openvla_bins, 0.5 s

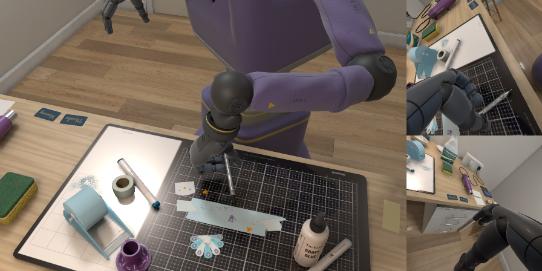R -198 -294 939, 0 72 69, -88 33 -34, 83, tips 17 -11 104, 26 92 107, 7 92 107. L 30 64 735, 42 62 66, 90 -36 -23, 18, tips 16 -1 106, 26 -34 96, 7 -34 96. Camera 1338, 0 -72 -69

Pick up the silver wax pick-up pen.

128 128 128 128 128 128 255 128 128 128 128 128 128 128 128 128 128 132 130 128 130 128 57 128 128 128 128 128 128 128 128 128
